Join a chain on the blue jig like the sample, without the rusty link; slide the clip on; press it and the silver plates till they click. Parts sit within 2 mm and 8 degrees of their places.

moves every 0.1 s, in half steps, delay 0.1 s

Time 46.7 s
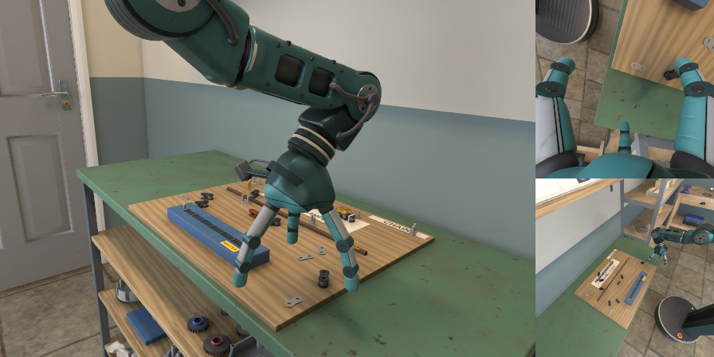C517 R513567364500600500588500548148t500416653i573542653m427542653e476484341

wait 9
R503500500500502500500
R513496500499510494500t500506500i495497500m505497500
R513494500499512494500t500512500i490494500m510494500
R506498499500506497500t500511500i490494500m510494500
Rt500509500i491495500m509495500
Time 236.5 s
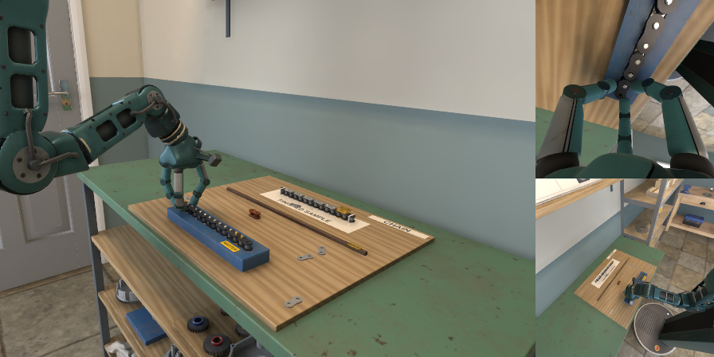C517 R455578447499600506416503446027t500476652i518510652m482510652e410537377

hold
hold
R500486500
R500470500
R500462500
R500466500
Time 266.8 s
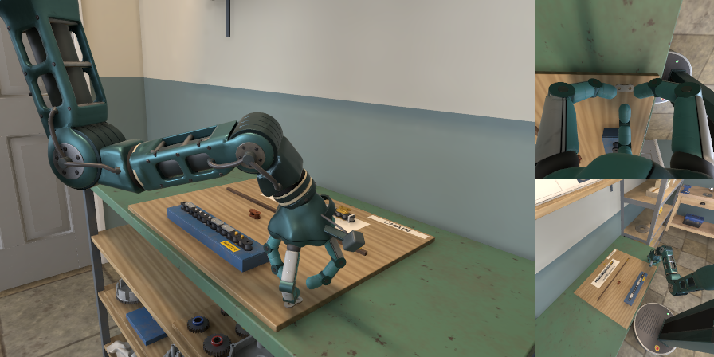C517 R515583371500600500402500481028t500478636i520511636m481511636e435536384

R499528502
R498530503
R499526502
R500520500
R500514500
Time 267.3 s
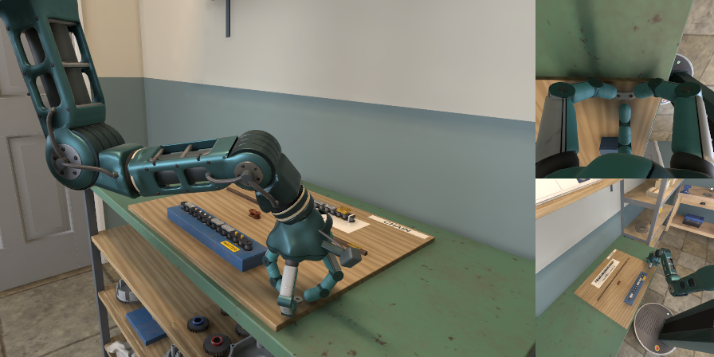C517 R515590371500600500402500481028t500478636i520511636m481511636e434536384

hold
R500502500t500499501
Rt500503501i498499501m502499501
Rt500505501i496498501m504498501
hold
Rt500504500i496498500m504498500
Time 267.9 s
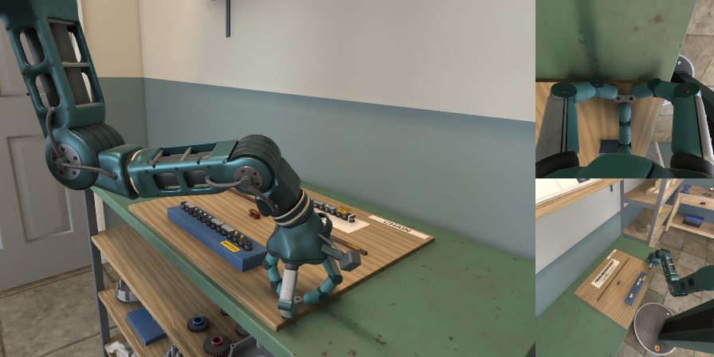C517 R515591371500600500402500481024t500481636i518510636m482510636e434536384

Rt500504500i496498500m504497500
Rt500499499i499499499m501499499
Rt500501498i496498497m504498497
Rt500502497i496497496m505497496
hold
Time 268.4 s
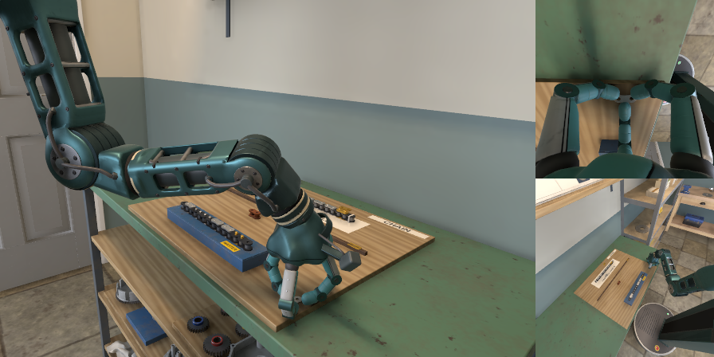C517 R515591371500600500402500481019t500483636i516509636m484509636e434536384

Rt500502499i496498498
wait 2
R500492500
R499480502
R498454503498498499500
R490436513500492500500
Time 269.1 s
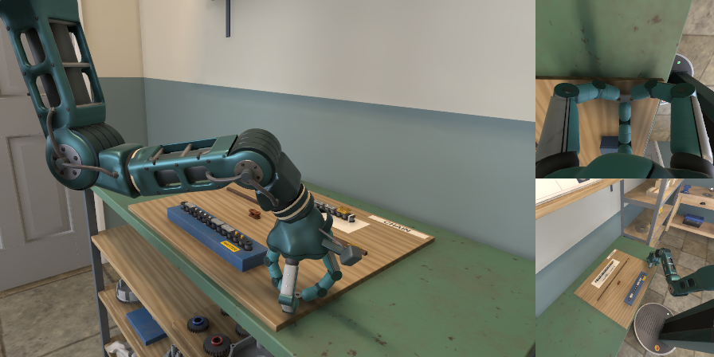C517 R514587371500600500402500481019t500483636i516509636m484509636e434536384

R470444542500474500500
R448464574500454500500
R435484594499440502500
R432494599500434503500
R430500600502430501500
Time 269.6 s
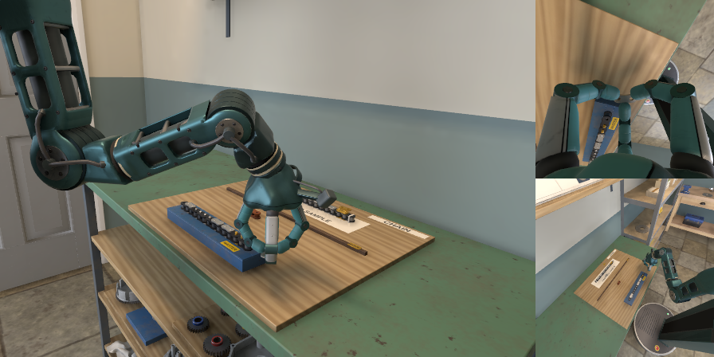C517 R503577388500600499416500446019t500483636i516509636m484509636e426537387

R430502600502428501500
R433502597502426501500
R435502594502426501500
R438502591502428501500
R440502585502430504500
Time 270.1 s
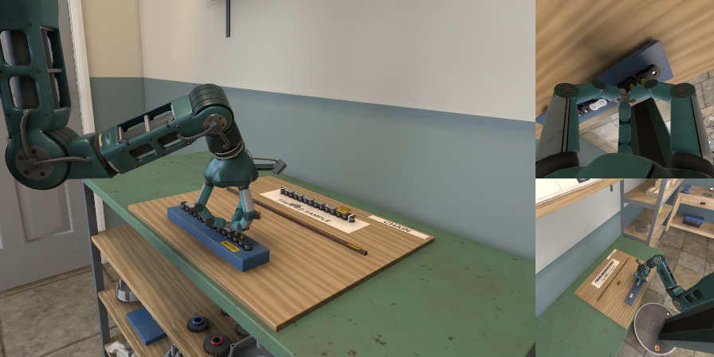C517 R484577414501600499468499405019t500483636i516509636m484509636e416538389

R450500572502438504500
R461502558502450501500
R474504541502466501500
R485504523502482501500
R493504510502492501500
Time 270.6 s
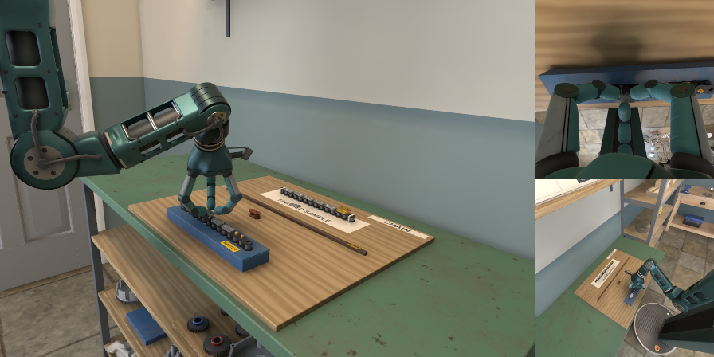C517 R473577429500600499514499401019t500483636i516509636m484509636e416538389

hold
R500500500502500501500
hold
hold
R500502500
R500504500
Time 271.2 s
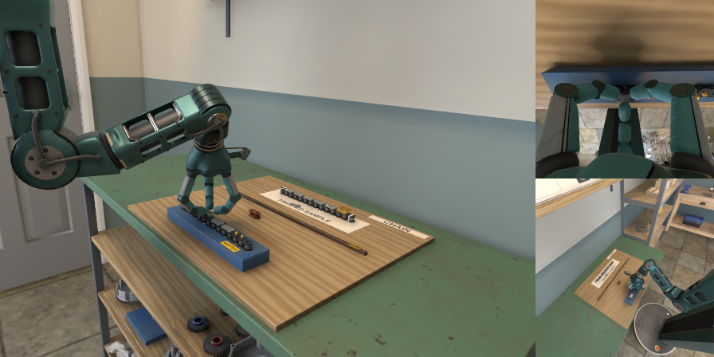C517 R472577430500600500516500401019t500483636i516509636m484509636e416538389

R500506500
R500508500
R500508500
R500506500
R500504500
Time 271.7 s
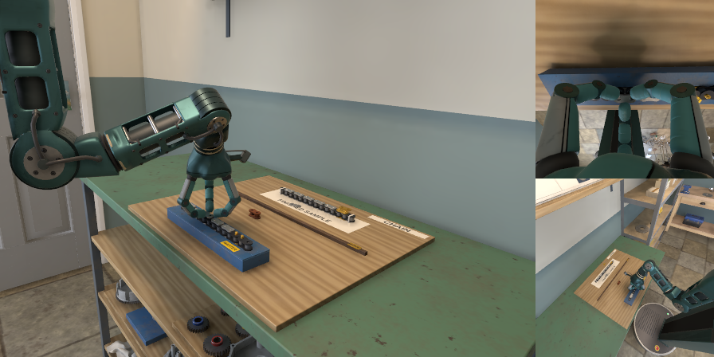C517 R472579430500600500516500401019t500483636i516509636m484509636e416538389

Rt500501500m504497498
Ri499499499m501499499
Rt500499500i501500500m499500500
Rt500498500i501501500m499501500
Rt500497500i502501500m498501500
Ri502501500m498501500
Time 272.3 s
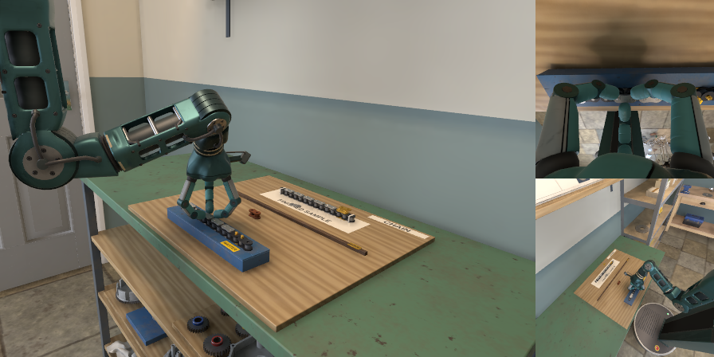C517 R472580430500600500516500401022t500481636i516509636m483510636e416538389

Rt500498500
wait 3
R500490500
R503480502t500498500i502501500m499501500
R523476513501508498500
R547474524501518498500t500499500
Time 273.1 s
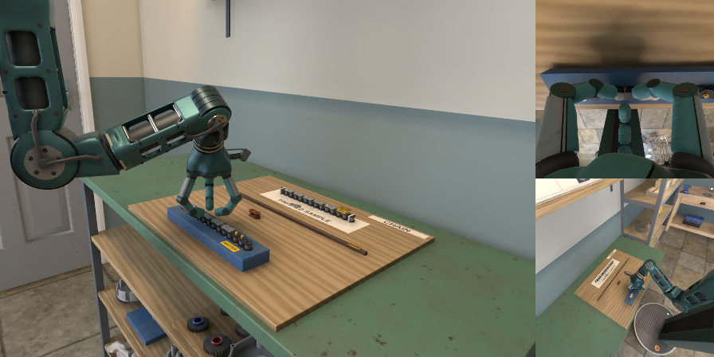C517 R473577430500600500516500401025t500479636i518510636m482511636e417538389

R575472537500528500500
R595472547500536500500
R604472552501538498500
R604472552502536497500
R604470552502536497500
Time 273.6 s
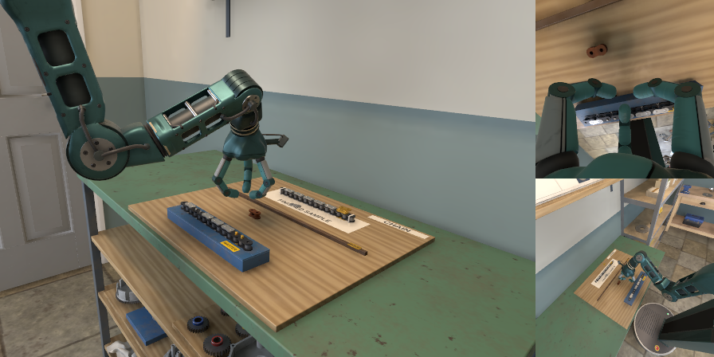C517 R493570441500600500489500401028t500478636i520511636m481511636e435535397

R602470551502536497500
R602472551502534497500
R604472552502534497500
R604472552502536497500
R604472552504536495500
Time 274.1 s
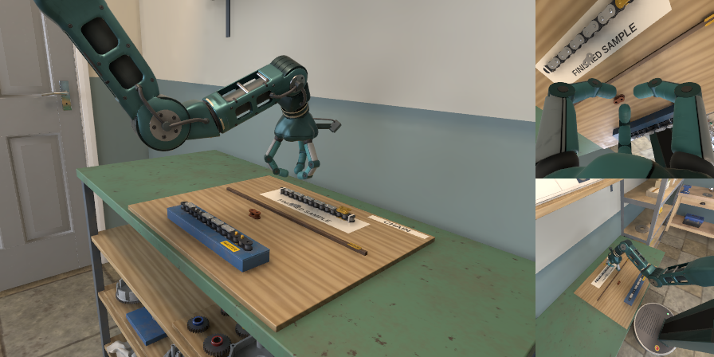C517 R525561457502600502454502411028t500478636i520511636m481511636e461521413

R602472551504534495500
R596474549502532497500
R582478541502528497500
R566482533502522497500
R544488521502514497500
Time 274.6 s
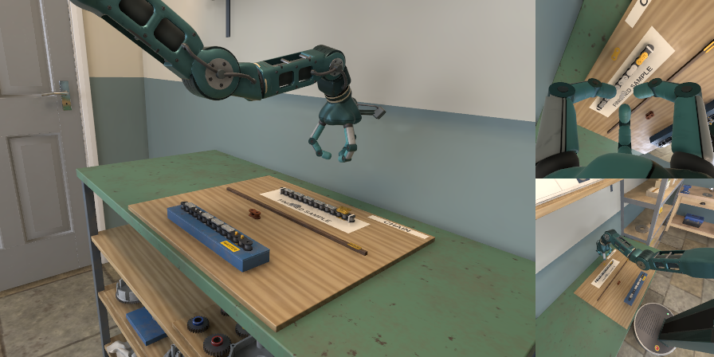C517 R548555469504600503431504428028t500478636i520511636m481511636e476503423

R526494512502508497500
R512498504501504498500
hold
hold
hold
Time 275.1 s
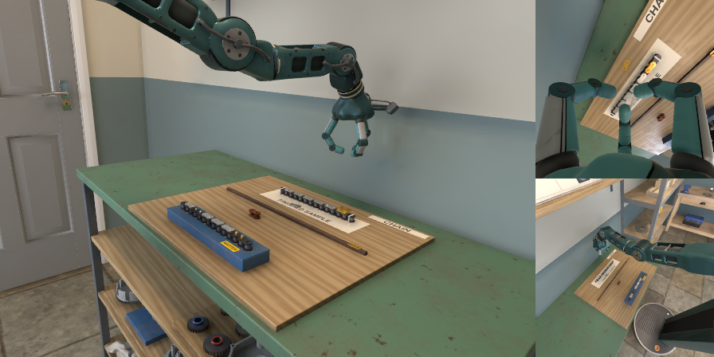C517 R555553473505600504426506433028t500478636i520511636m481511636e482493426

hold
R500502500
R500508500e500510500
R500520500e498524499
R498534499e498536499
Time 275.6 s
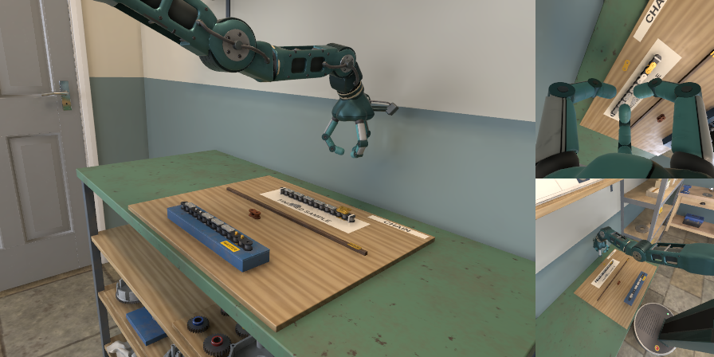C517 R555554473505600504426506433028t500478636i520511636m481511636e482494426

R500546500e500538500
R500554500e502540501
R502548501e500540500
R502544501e500542500
R500544500e500544500
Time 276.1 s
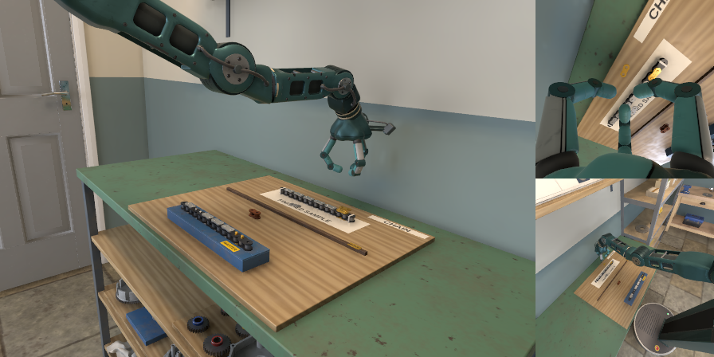C517 R555566473505600504426506433028t500478636i520511636m481511636e482504426

R498544499e498544499
R500538500e498542499
R500538500e500542500
R500540500e500542500
R500534500e498544499
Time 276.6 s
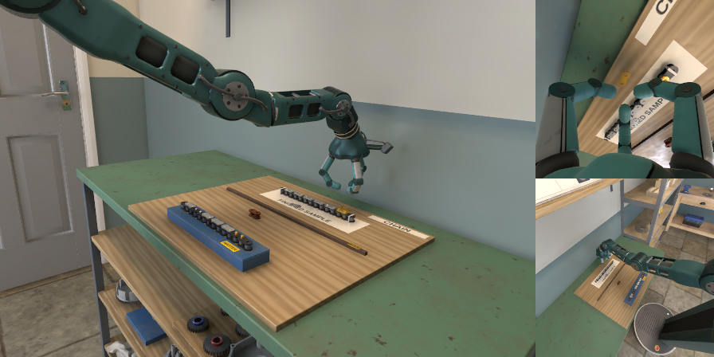C517 R555579473505600504426506433028t500478636i520511636m481511636e482518426

R500522500e498538499
R500510500
hold
hold
hold
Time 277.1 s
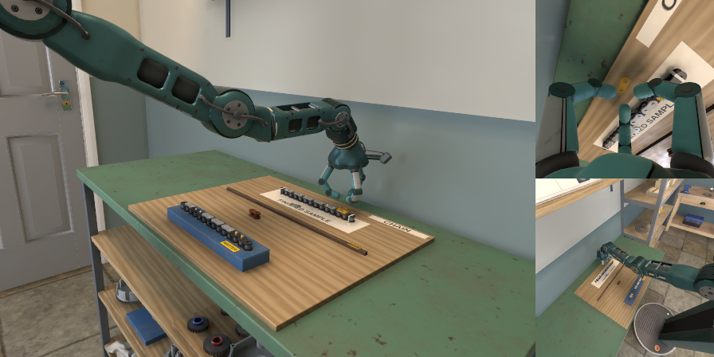C517 R555583473505600504426506433028t500478636i520511636m481511636e482523426

hold
R500514500
R497526500500502500500
R499530502
R500528500
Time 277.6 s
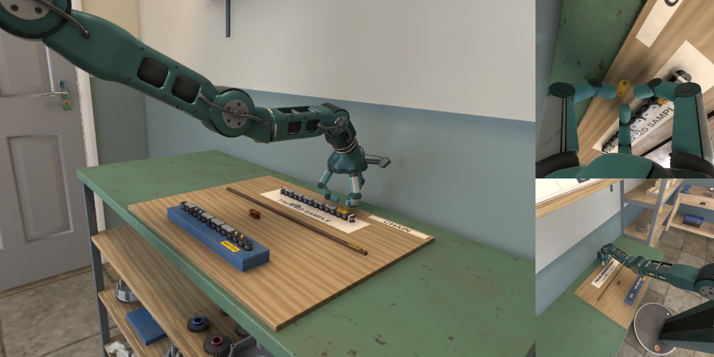C517 R555587473505600504425506434028t500478636i520511636m481511636e482523426

R500520500
R500512500
R500506500
hold
hold
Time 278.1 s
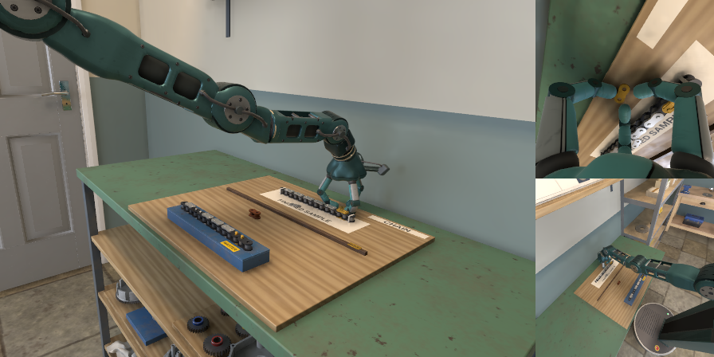C517 R555590473505600504425506434028t500478636i519511636m481511636e482521427

Rt500503500i498499500m502499500
Rt500505500i496498500m504498500
Rt500505500
Rt500504501i496498501m504498501
Rt500503500i496498501m503498501
Rt500500499i499499499m501499499
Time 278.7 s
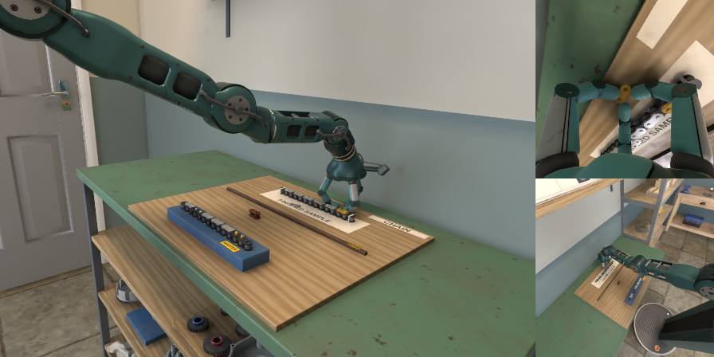C517 R555590473505600504425506434020t500482637i516509636m484509636e482521427

Rt500502497i496498497m503498497
hold
Rt500504498i496497498m504497498
hold
hold
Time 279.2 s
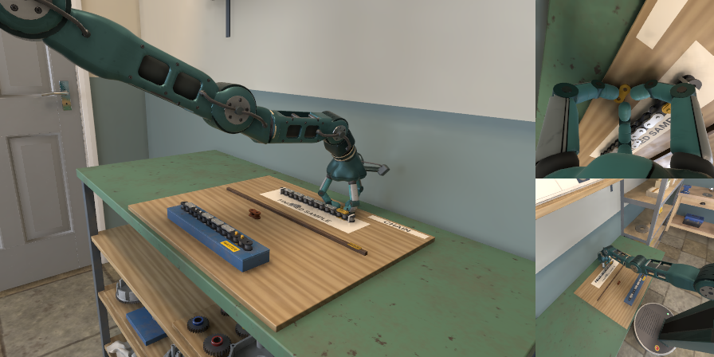C517 R555591473505600504425506434019t500482636i515509636m485509635e482521427

R500498500
R500486500e502480501
R502466501e502458501
R502450501e500456500
R498450499e497466498
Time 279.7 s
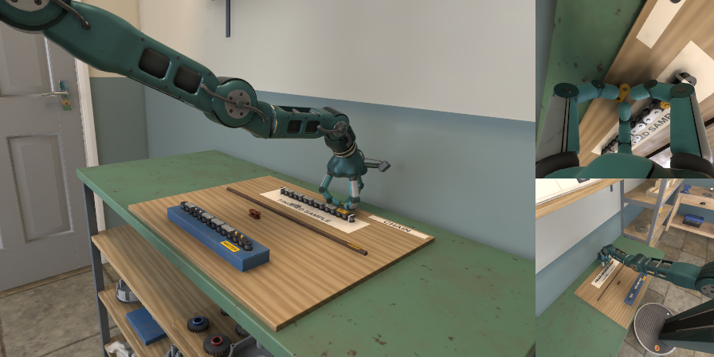C517 R555587473505600504425506434019t500482637i515509636m485508636e482517427

R498454499e498466499
R500464500e500458500
R500478500e503458502
R500492500t500505497i497497498m502497499e502478501
Ri497497498m502497499e500498500
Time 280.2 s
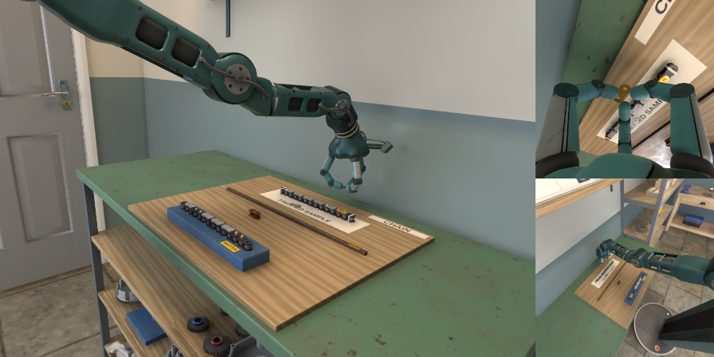C517 R555576473505600504425506434019t500482637i515509636m485508636e482506427

Ri497497498m502497499
Ri497497498m502497498
Ri497496498m502497498
R494498495i497496498m502497498
R482496484500498500500i497496498m502497498
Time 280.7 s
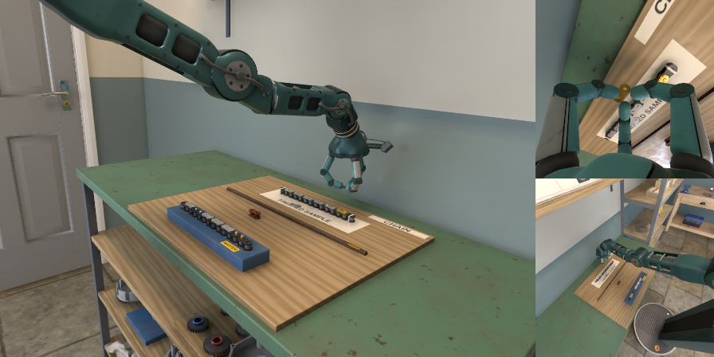C517 R555576473505600504425506434018t500482637i515509636m485508636e482506427

R467496467i497496497m502497498
R453498453500498500500i497496497m502497498
R443502443500496500500i497496497m502497498
R433502433499496502500i497496498m502497499
R421502422499496502500i498496498m502497499
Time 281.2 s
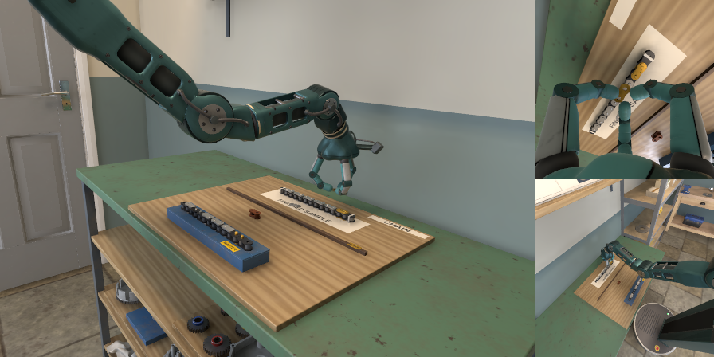C517 R545575463506600504427507432018t500482637i515509636m485508636e471526418

R413502416499496502500i498496498m502497499
R412504415i498496498m502497498
R413504416499498502500i498496498m502497498
R413504416i498496498m502497498
R415502414i498496498m501497498
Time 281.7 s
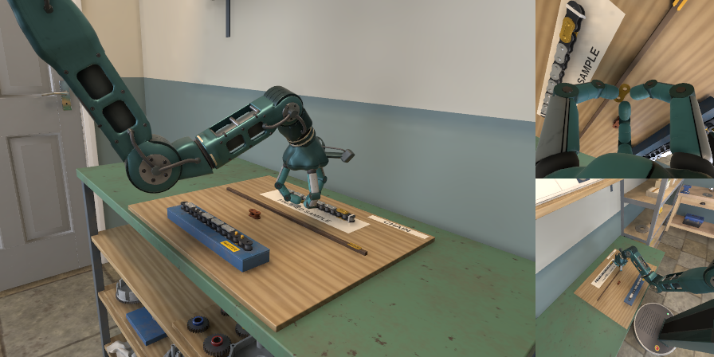C517 R520576438506600504429508430018t500482637i515509636m485508637e445547400

R415502414498502503500i498496498m501497498
R416504415498504503500i498496498m501497498
R417504418500504503500i498496498m501497499
R426504428500506503500i498496498m501497499
R439504441499506502500i498496498m501497499
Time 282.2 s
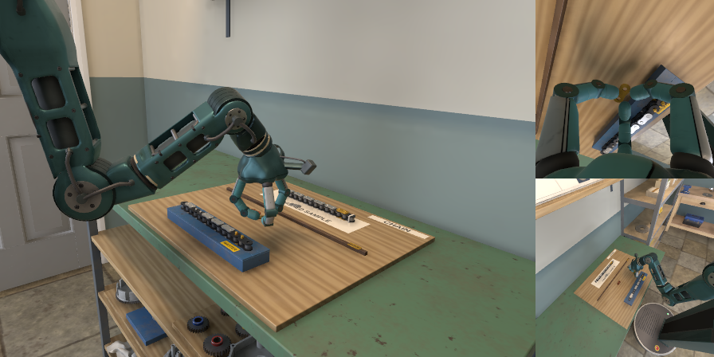C517 R499576417506600504427507432018t500482637i515509636m485508636e426552391

R457504457499506502500i498496498m501497499
R474506475i498496498m501497499
R489506489i498496498m501497499
Ri498496498m501497499
Ri498496498m501497499
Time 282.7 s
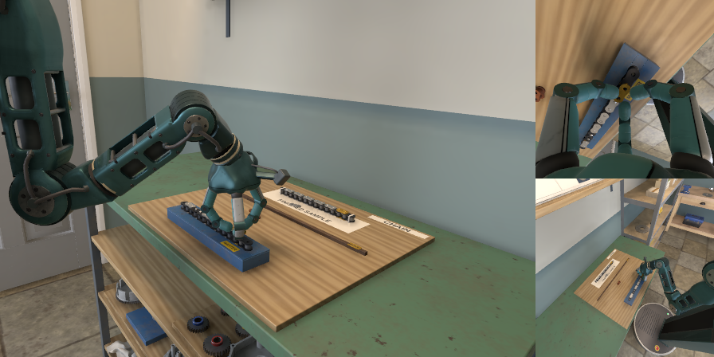C517 R489577406506600504425507435018t500482637i515509636m485508636e415553389

R500500500i498496498m501497499
Ri498496498m501497498
R500502500i498496498m501497498
R500504500i498496498m501497498
R498508499i498496498m501497499
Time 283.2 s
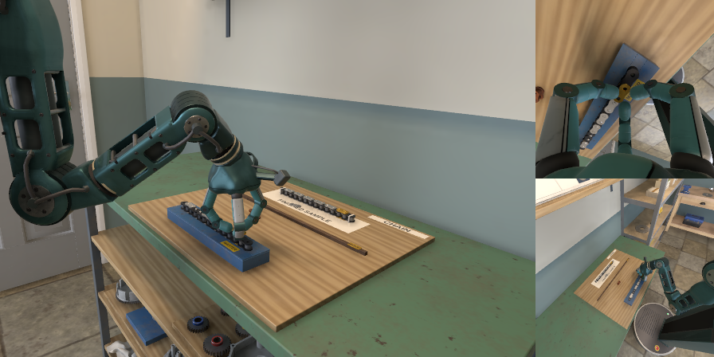C517 R489578406505600504425506435018t500482637i515509636m485508636e414553389

R500508500i498496498m501497499
R500508500i498496498m501497499
R500510500i498496498m501497499
R500508500t500505496i498496498m501497499
Rt500505497i498497498m501497499
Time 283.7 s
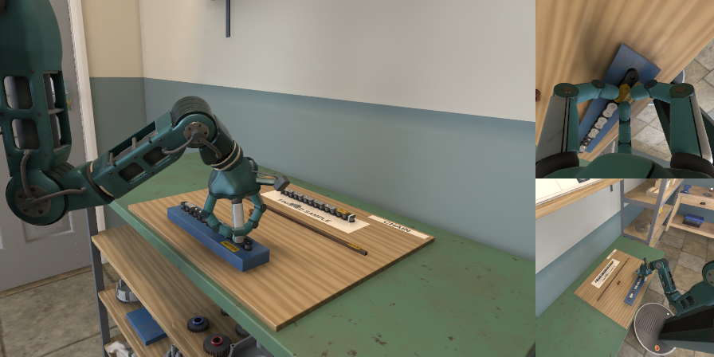C517 R489580406505600504425506435019t500482637i515509636m485508636e413553389

Rt500502499i499498500m501499500
Rt500500501i501500500m499500500
Rt500499500
Rt500498500i502501500m498501500
Rt500497500i503502500m497502500
Rt500497500
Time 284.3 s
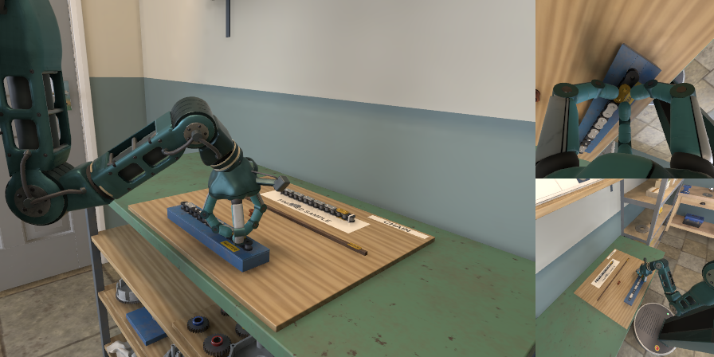C517 R489580406505600504425506435020t500481637i516509636m485509636e413553389

hold
Ri502501501
hold
hold
hold
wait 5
